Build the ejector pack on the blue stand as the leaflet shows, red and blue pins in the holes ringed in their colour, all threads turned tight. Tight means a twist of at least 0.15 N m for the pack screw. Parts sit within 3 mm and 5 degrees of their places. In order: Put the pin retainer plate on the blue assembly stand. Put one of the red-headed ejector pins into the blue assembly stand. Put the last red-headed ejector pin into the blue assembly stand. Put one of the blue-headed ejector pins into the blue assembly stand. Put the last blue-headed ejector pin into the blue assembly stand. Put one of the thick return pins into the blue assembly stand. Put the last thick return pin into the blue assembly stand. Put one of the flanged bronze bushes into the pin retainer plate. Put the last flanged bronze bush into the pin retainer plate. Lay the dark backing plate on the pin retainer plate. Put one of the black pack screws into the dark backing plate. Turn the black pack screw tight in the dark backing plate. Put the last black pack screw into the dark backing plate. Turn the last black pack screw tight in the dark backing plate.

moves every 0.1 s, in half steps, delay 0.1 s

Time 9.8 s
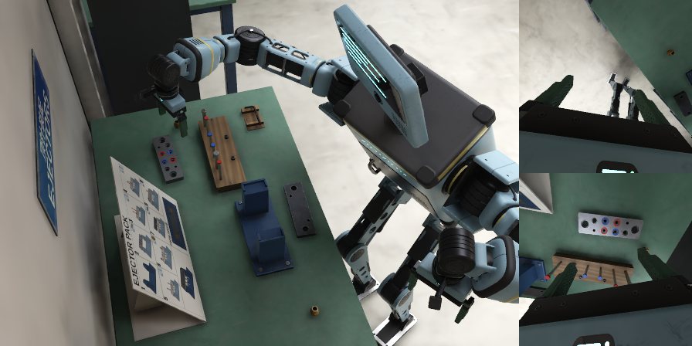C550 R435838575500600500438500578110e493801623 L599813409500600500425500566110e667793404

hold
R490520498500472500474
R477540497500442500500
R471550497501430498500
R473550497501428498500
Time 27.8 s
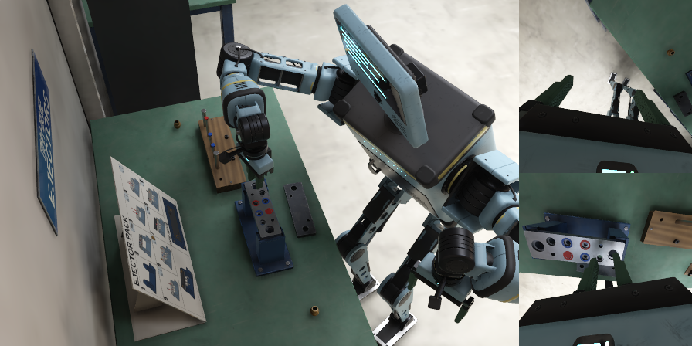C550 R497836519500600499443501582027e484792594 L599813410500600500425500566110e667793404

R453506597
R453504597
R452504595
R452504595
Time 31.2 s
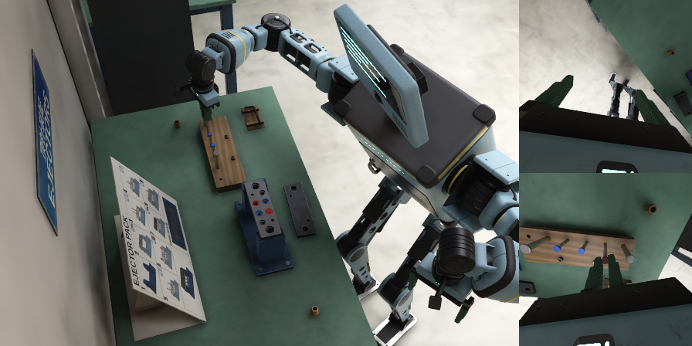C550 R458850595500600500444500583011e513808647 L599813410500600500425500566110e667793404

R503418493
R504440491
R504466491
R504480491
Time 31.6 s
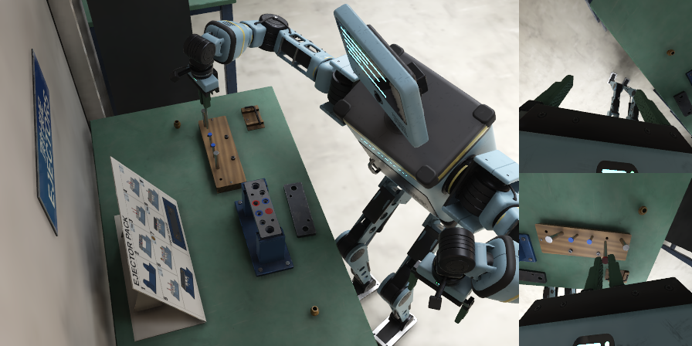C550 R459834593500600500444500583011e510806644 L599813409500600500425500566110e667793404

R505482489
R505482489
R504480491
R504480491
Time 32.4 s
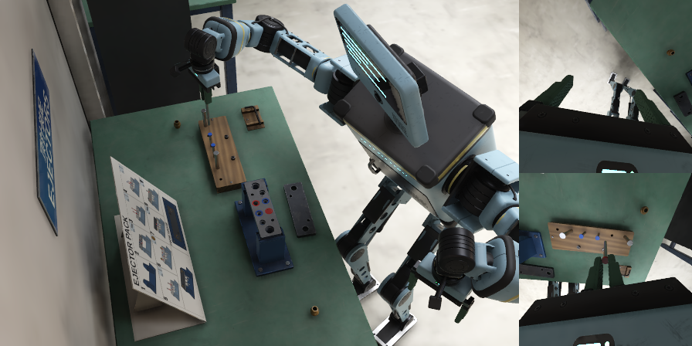C550 R461826589500600500444500583011e506805641 L599813410500600500425500566110e667793404

R520470458
R523468451e487462479 Le499500502
R528472434e481462473
R537476411e470464457
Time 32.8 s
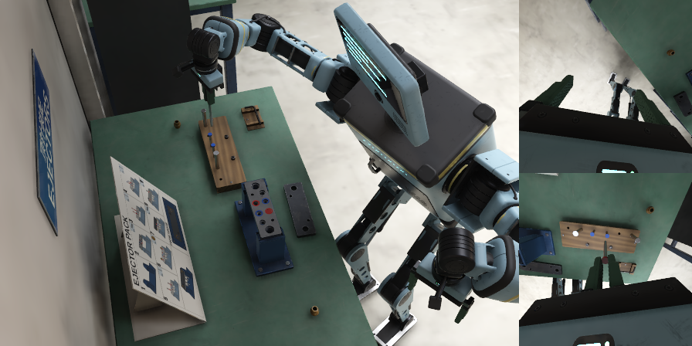C550 R464820581500600500444500583011e503800637 L599813409500600500425500566110e668793404

R544482401
R544486399
R543486403
R543488403
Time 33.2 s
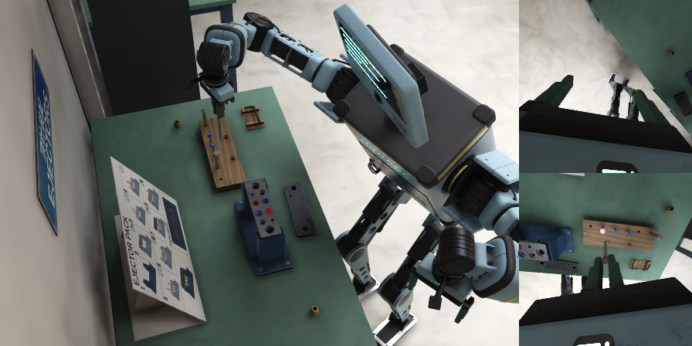C550 R473816561500600500444499583011e497792627 L599813409500600500425500566110e667793404

R542488400e475458431
R542486400e479456426
R543486403e482460423
R543488403e486462418
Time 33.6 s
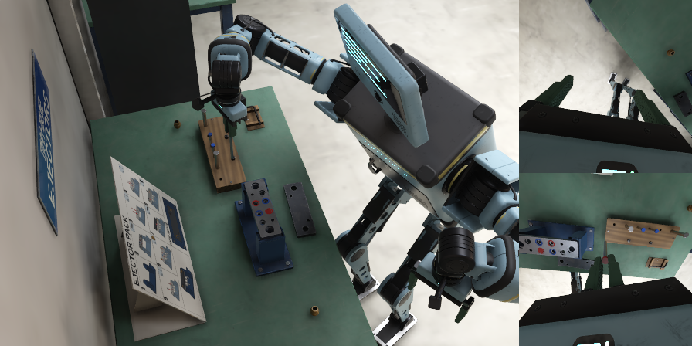C550 R482813540500600500444499583011e491783612 L599813409500600500425500566110e667793404

R543486403e491464414
R543486403498500499500e496466412
R542496405
R539510412
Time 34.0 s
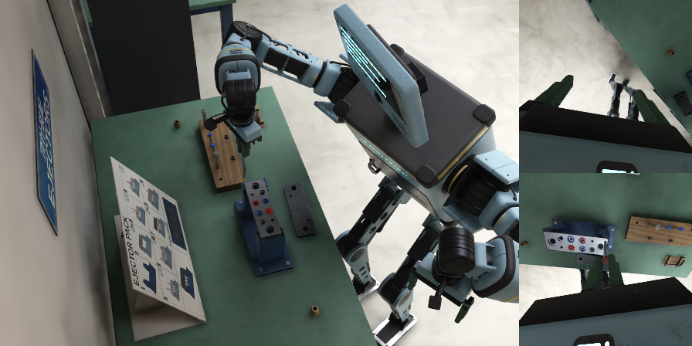C550 R492810519500600500444500583011e489775592 L599813410500600500425500566110e667793404

R528526438
R514538467
R504532491
R500514500
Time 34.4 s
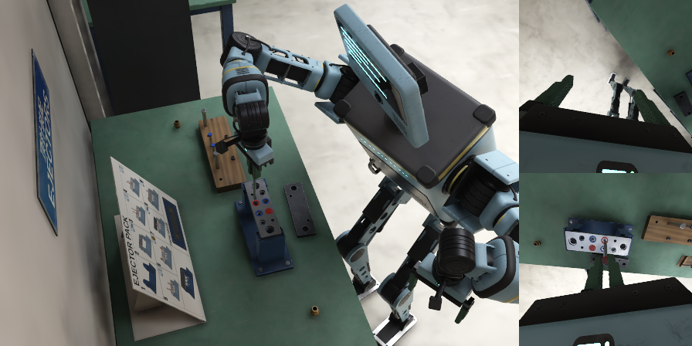C550 R498815505500600500444500583011e489775580 L599813409500600500425500566110e667793404

hold
hold
R502506501
R502512501
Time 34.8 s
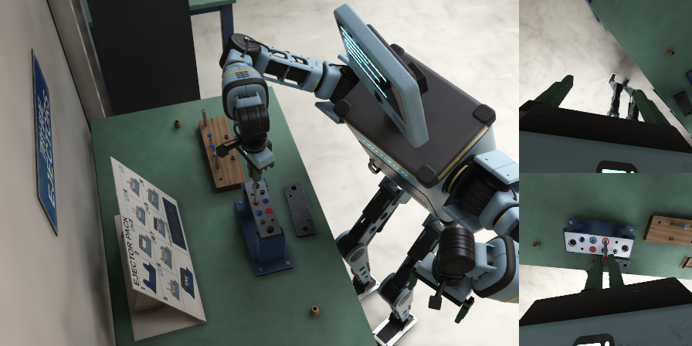C550 R498817505500600500444500583011e488776580 L599813409500600500425500566110e667793404

R502512501
R500510500
R500508500
R499508502
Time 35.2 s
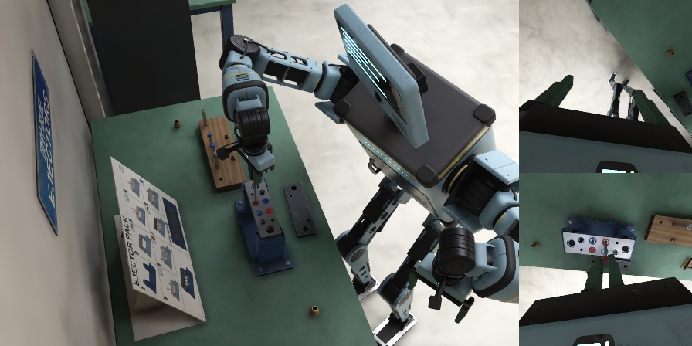C550 R498819505500600500444500583011e488777580 L599813409500600500425500566110e667793404

R500506500
hold
hold
hold
R500528500e498504504
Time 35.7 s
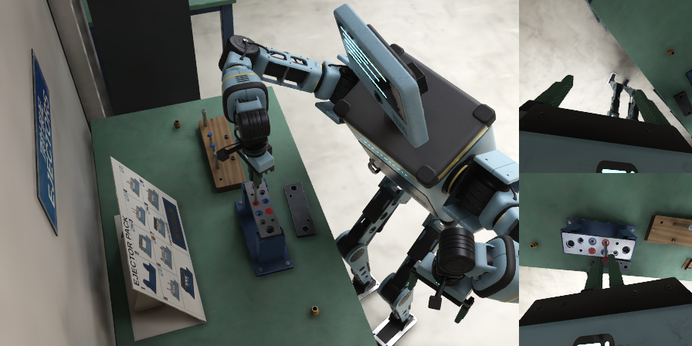C550 R498820505500600500444500583011e488777580 L599813409500600500425500566110e668793404

R500558500
R500574500
R500574500
R500566500
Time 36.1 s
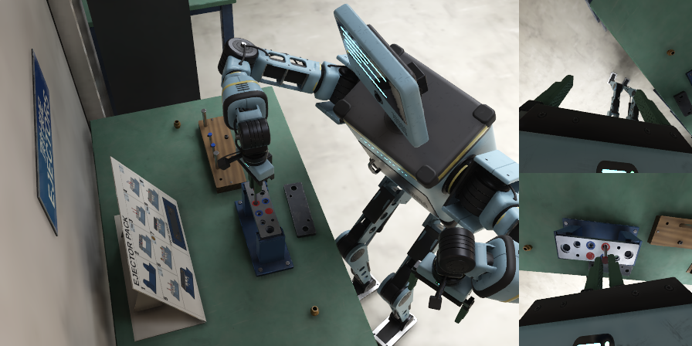C550 R498831505500600500444500583011e486781580 L599813410500600500425500566110e667793404

R502558501
R502542501e496514498
R500526500e499506497
R500510500e499502502
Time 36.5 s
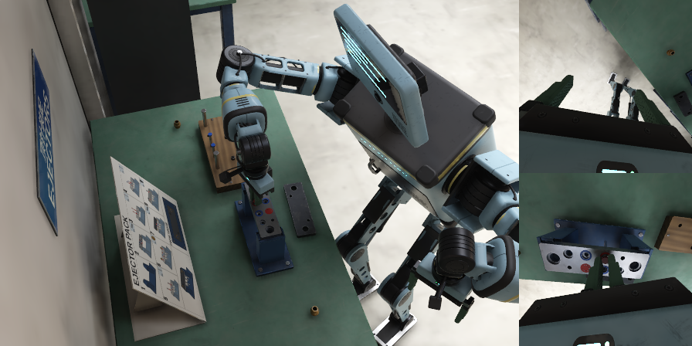C550 R498843505500600500444500583011e485786580 L599813410500600500425500566110e667793404

hold
hold
hold
R500500500500500500510
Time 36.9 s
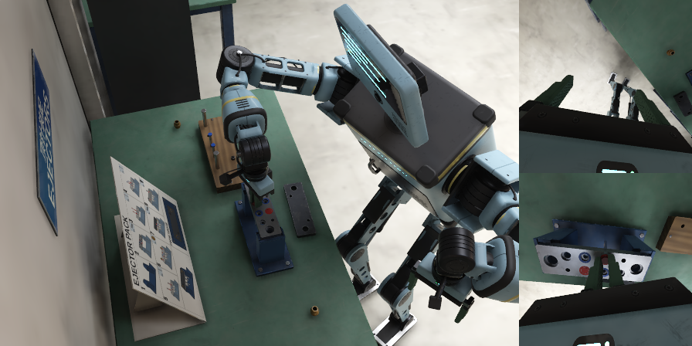C550 R498845505500600500444500583011e484787580 L599813410500600500425500566110e667793404

R500500500500500500507
hold
hold
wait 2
R496474509
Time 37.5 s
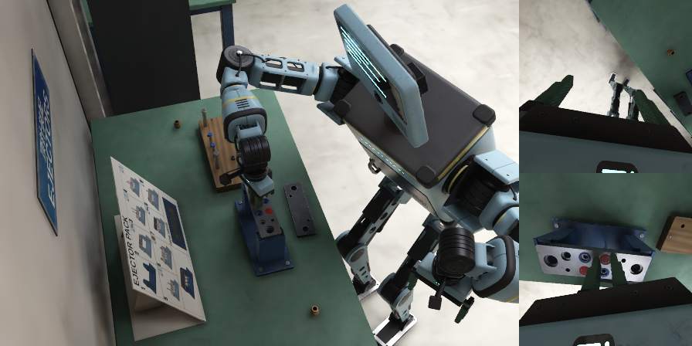C550 R498845505500600500444500583018e484787580 L599813410500600500425500566110e667793404

R488450523500500500509
R471458553
R459486583
R452504595e509518597
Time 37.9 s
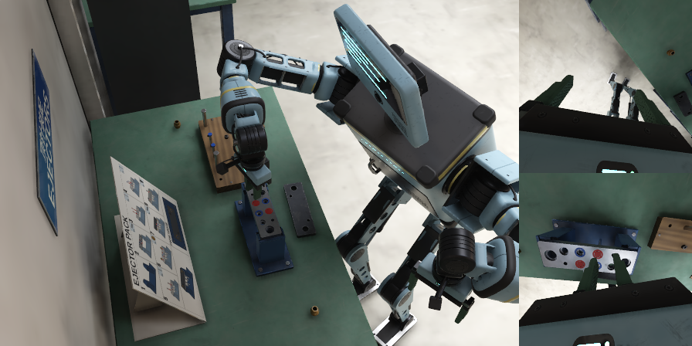C550 R495838510500600500444500583027e485785587 L599813409500600500425500566110e667793404

R451512597e516518596
R451516597
R451516597
R451516597
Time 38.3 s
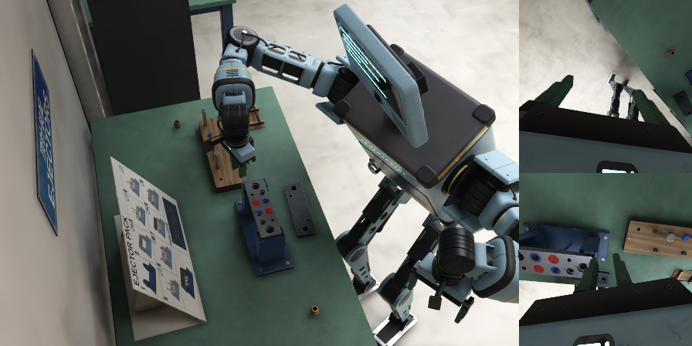C550 R485840531500600499444501583027e488790608 L599813409500600500425500566110e667793404

R448516598
R451514597502500501500
R452514595
R452518593
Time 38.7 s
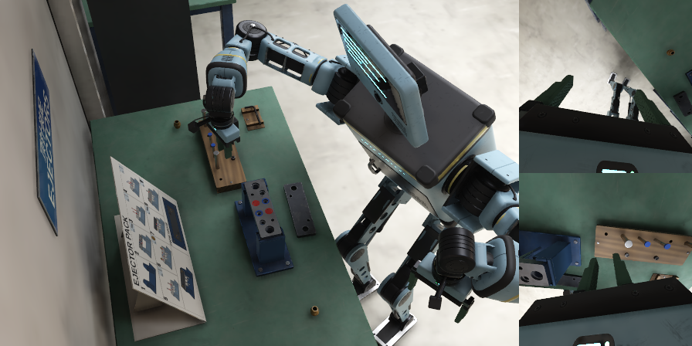C550 R474843552500600499444501583027e495798626 L599813410500600500425500566110e667793404

R457524588
R469536563
R484544532
R494530508
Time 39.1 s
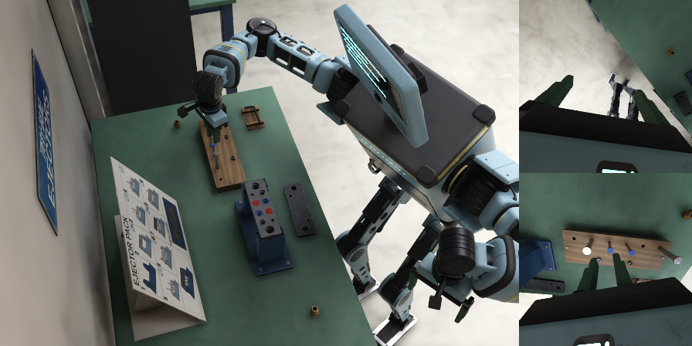C550 R465849570500600499444501583027e502804636 L599813410500600500425500566110e667793404

hold
hold
hold
R500514500
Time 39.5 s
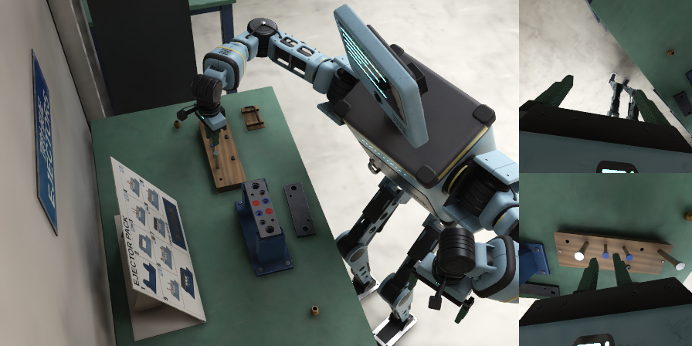C550 R464852571500600500444500583027e503805637 L599813409500600500425500566110e667793404

R500526500
R499528502
R500520500
R500510500
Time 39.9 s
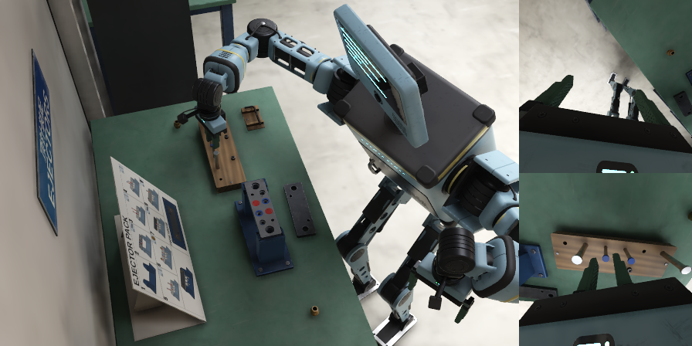C550 R464857571500600500444500583027e503806637 L599813410500600500425500566110e667793404

R502504501
hold
R500500500500500500473
hold
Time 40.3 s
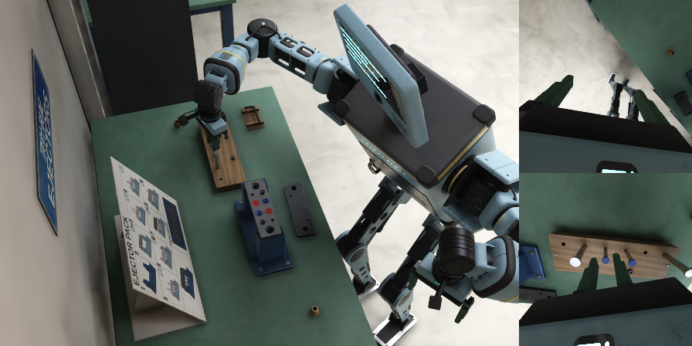C550 R464858571500600500444500583027e503806638 L599813410500600500425500566110e667793404

hold
hold
hold
hold
R500476500
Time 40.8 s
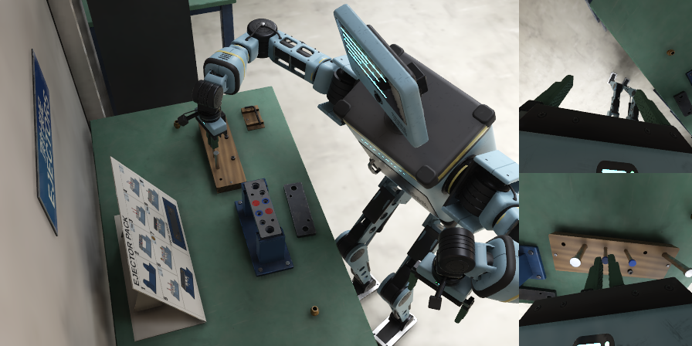C550 R464858571500600500444500583011e503806638 L599813410500600500425500566110e667793404

R500450500
R502426496
R505414489e490474487 Le500502500
R510408476
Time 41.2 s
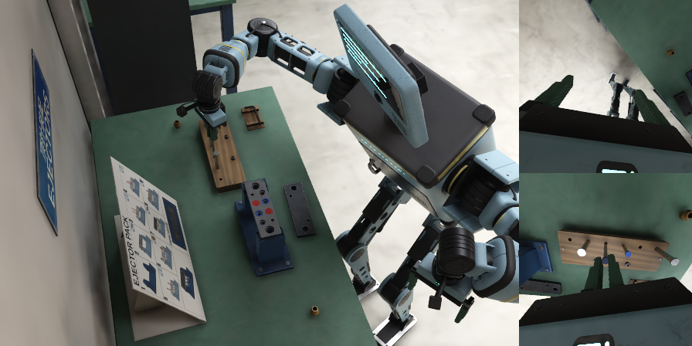C550 R465846571500600500444500583011e503805637 L599813410500600500425500566110e667793404

R516412461
R527426442
R535440426
R540458415e470458442
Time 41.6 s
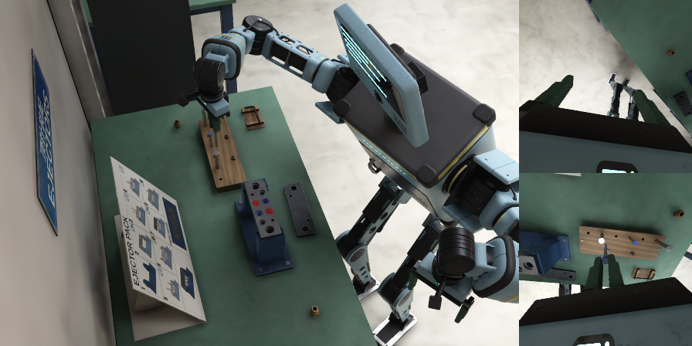C550 R469828561500600500444500583011e498797630 L599813410500600500425500566110e667793404

R542470409e472456436
R543480407e475456431
R544484406
R544484406
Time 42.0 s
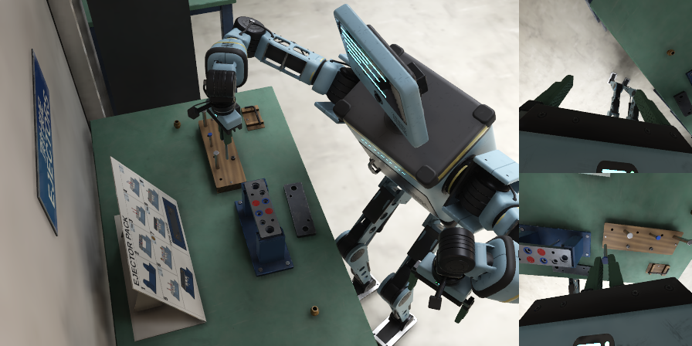C550 R478822541500600501444499583011e492788616 L599813410500600500425500566110e667793404

R544486406
R544486406e489464417
R544486406
R544484406
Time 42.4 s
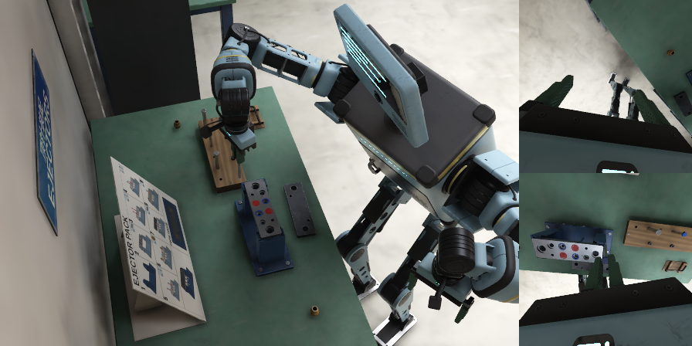C550 R488819521500600501444499583011e488781598 L599813410500600500425500566110e667793404

R545488408
R544496410e508478414
R538510419e509486421
R525528445e504502450
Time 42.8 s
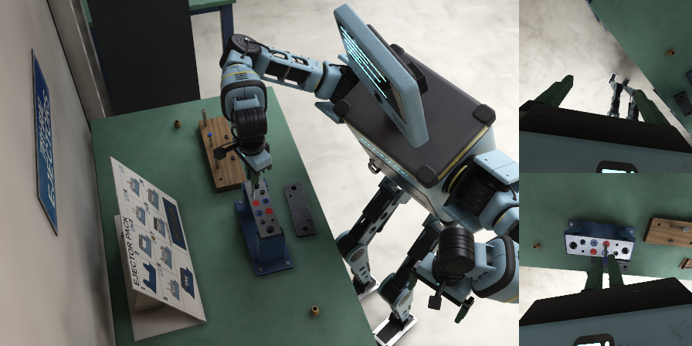C550 R498817501500600501444499583011e489775578 L599813409500600500425500566110e667793404

R513538475498500499500e497514477
R502526494e495512496
R500508500e497504501
R500502500e500500500
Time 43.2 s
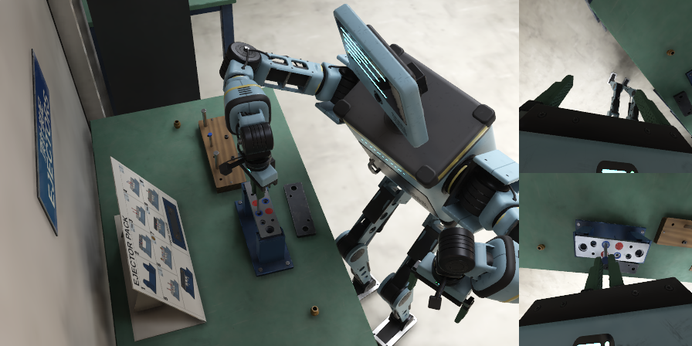C550 R500823496500600500444500583011e489776571 L599813410500600500425500566110e667793404

hold
hold
R501504503
R501508503
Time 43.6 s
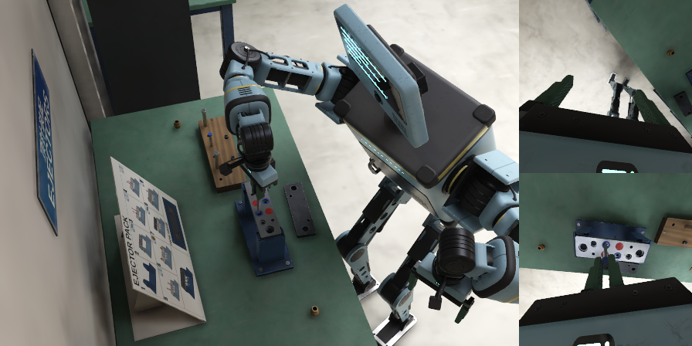C550 R500823496500600500444500583011e489776571 L599813409500600500425500566110e667793404

R501512503
R499512502
R499512502
R500510500
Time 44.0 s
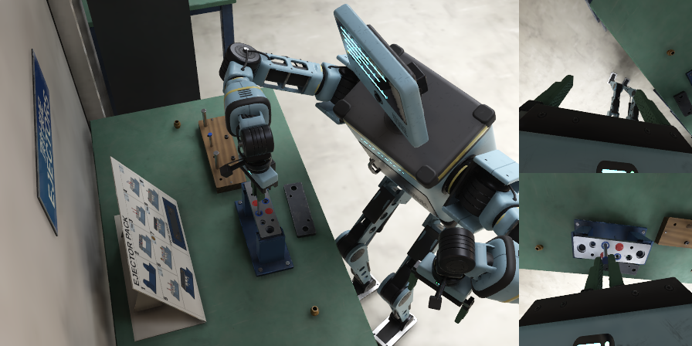C550 R500826496500600500444500583011e488777572 L599813409500600500425500566110e667793404

R500506500
hold
hold
R500524500
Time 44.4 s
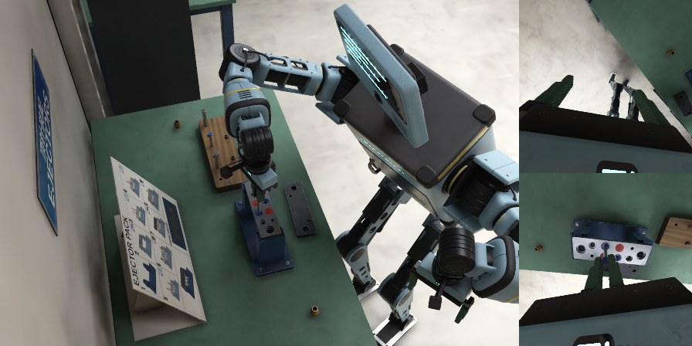C550 R500827496500600500444500583011e488778572 L599813409500600500425500566110e667793404

R500548500
R500558500
R500556500
R502548501e496512498
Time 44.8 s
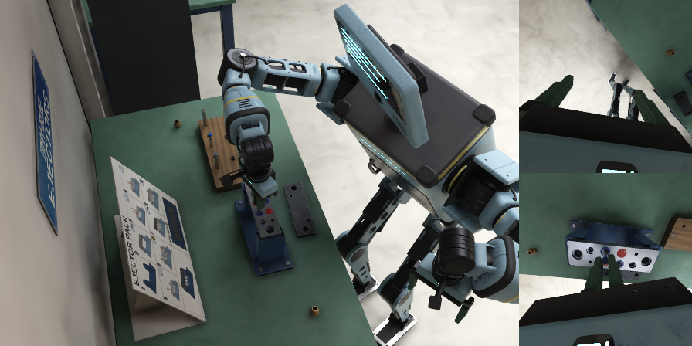C550 R500837496500600500444500583011e486782572 L599813409500600500425500566110e667793404

R501536498e498506499
R501522498e496512498
R500518500e497512497
hold
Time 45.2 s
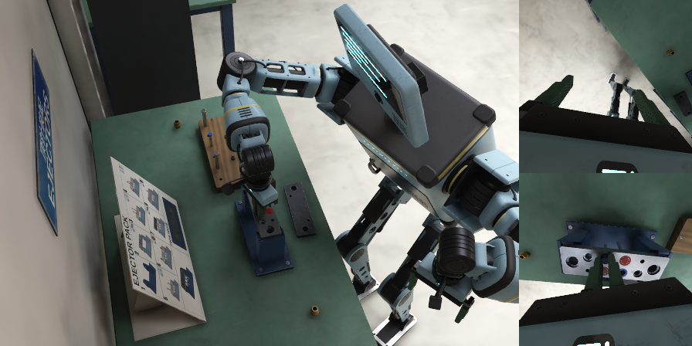C550 R500844496500600500444500583011e486785571 L599813410500600500425500566110e667793404

hold
hold
R500500500
R500500500500500500510
R500500500500500500507
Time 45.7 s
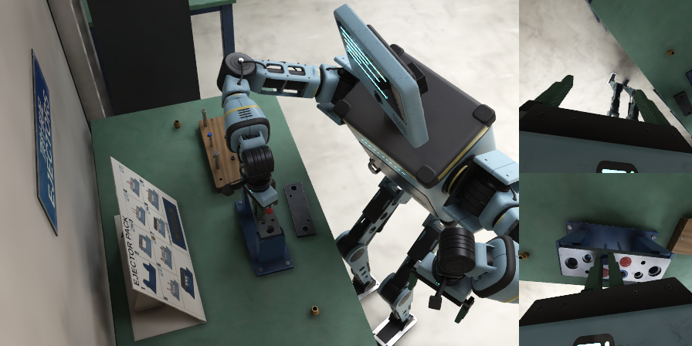C550 R500845496500600500444500583011e485786571 L599813410500600500425500566110e667793404

hold
hold
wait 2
R496474509
R491452522500500500509
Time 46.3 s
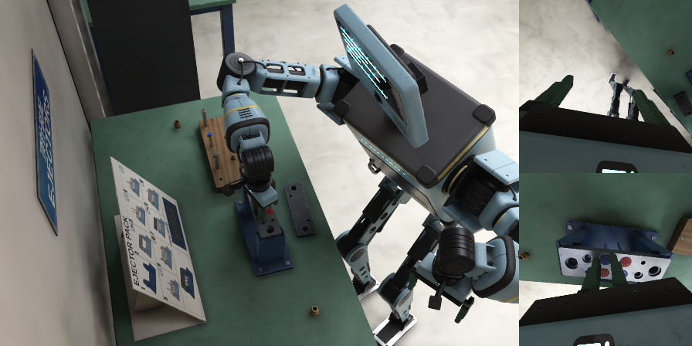C550 R500845496500600500444500583018e485786571 L599813410500600500425500566110e667793404

R478458553
R464482580e498500584
R456498594e499510600
R455508598e504520599
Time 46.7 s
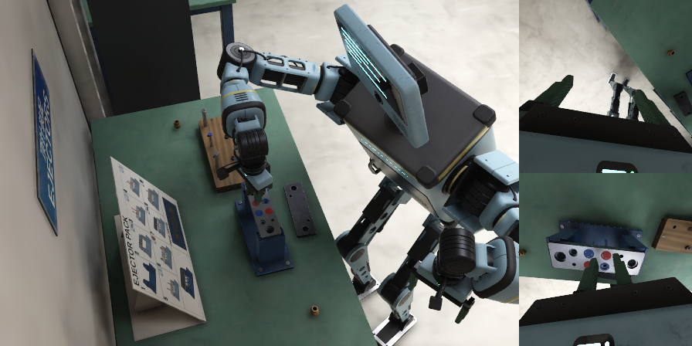C550 R496837506500600500444500583027e485784583 L599813409500600500425500566110e667793404

R457514597e509526597
R457512597e516528598
R457510597e522528594
R457512597e526528587
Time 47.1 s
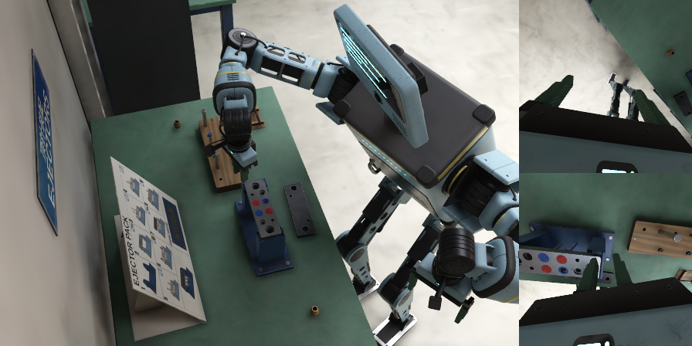C550 R486839527500600499444501583027e487789604 L599813409500600500425500566110e667793404

R457514597
R455512596
R457512597
R457512597
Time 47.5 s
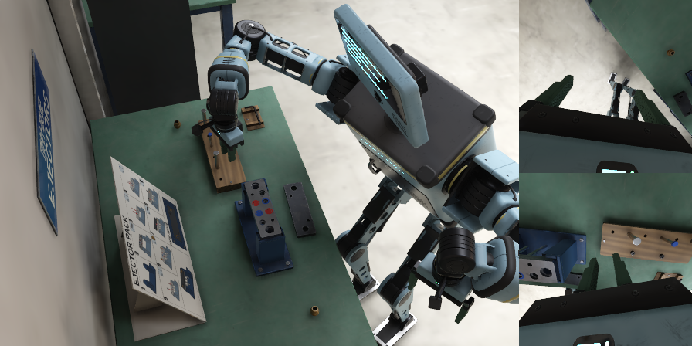C550 R477842548500600499444501583027e494796623 L599813409500600500425500566110e667793404

R457512597
R455512596502500501500
R458516595
R462522586
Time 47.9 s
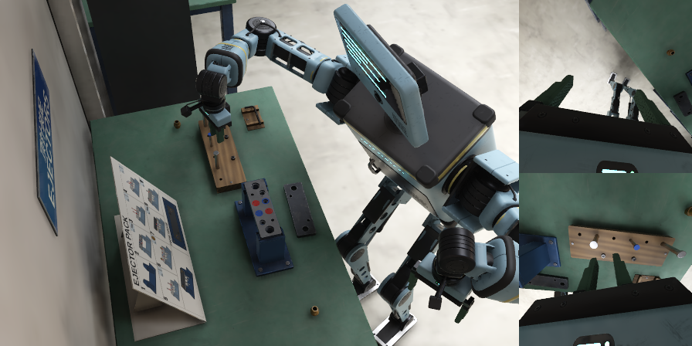C550 R467845569500600499444501583027e502803637 L599813410500600500425500566110e667793404

R473532560
R486540529
R496528509
hold
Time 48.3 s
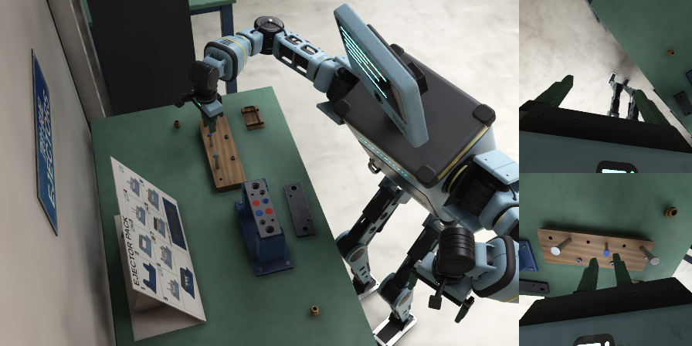C550 R461851583500600500444501583027e508807643 L599813410500600500425500566110e667793404

R500500500
hold
R500502500
R501514498
R501526498
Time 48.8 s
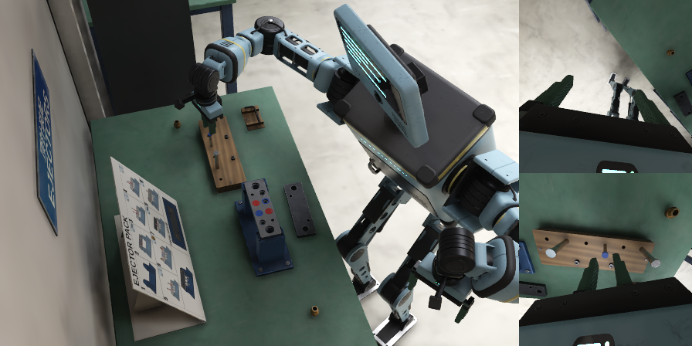C550 R461853583500600500444500583027e508808643 L599813410500600500425500566110e667793404

R500526500
R500518500
R500510500
R500504500
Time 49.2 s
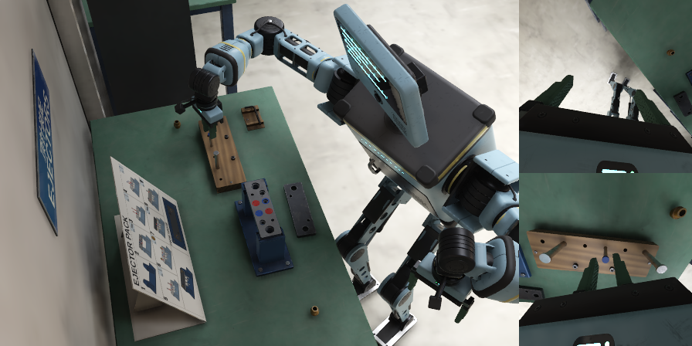C550 R461857583500600500444500583027e509808643 L599813410500600500425500566110e667793404

hold
R500500500500500500473
hold
hold
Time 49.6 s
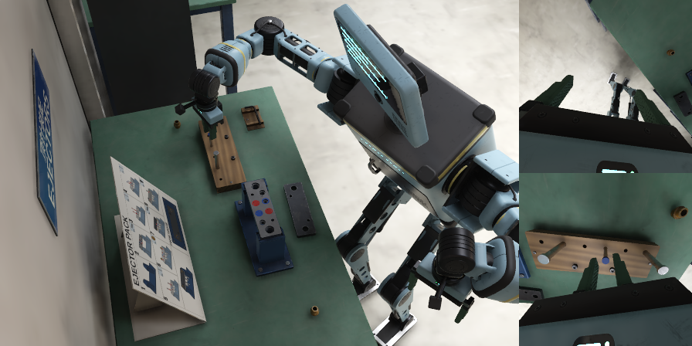C550 R461858583500600500444500583025e509808643 L599813410500600500425500566110e667793404

hold
hold
hold
R500474500
R500446500
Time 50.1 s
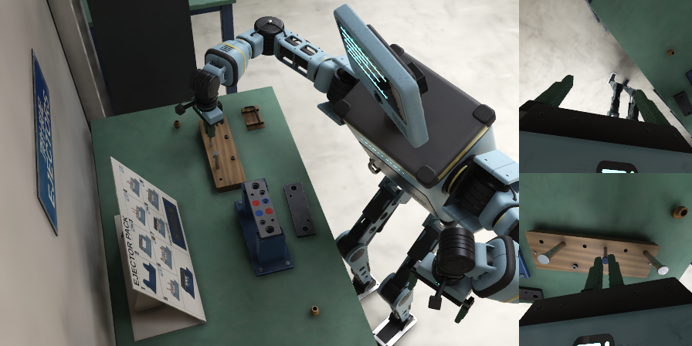C550 R461858583500600500444500583011e509808643 L599813410500600500425500566110e667793404

R502426496
R506414490
R513406473
R522410457e474468469
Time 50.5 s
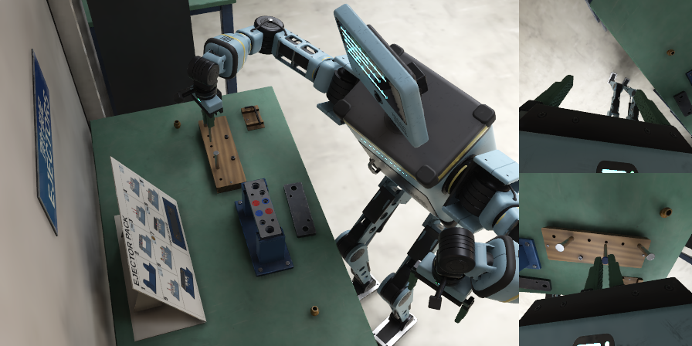C550 R462843582500600500444500583011e507806642 L599813410500600500425500566110e667793404

R534424439e472460462
R543442423
R549460414
R551474409
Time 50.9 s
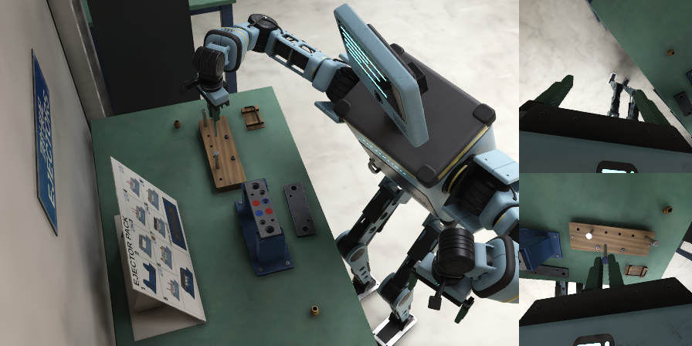C550 R469826569500600500444500583011e501798634 L599813410500600500425500566110e667793404

R552484407e469462444
R552486407e473458441
R552484407e474458433
R553486405e476458427
